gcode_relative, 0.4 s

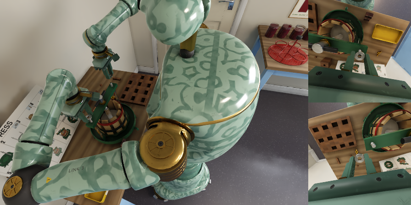R 442 -143 1078, 0 0 -100, -2 100 0, 27. L 413 116 1084, 0 0 -100, -1 100 0, 27. Base. Camera 15 359 1628, 22 -56 -80, -96 -29 -6

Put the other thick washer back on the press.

T1 G91 G1 X-22.3 Y38.0 Z5.8 A-0.2 B-0.2 C0.0 S16.0
T2 G91 G1 X0.0 Y0.0 Z0.0 A0.0 B0.0 C0.0 S16.0
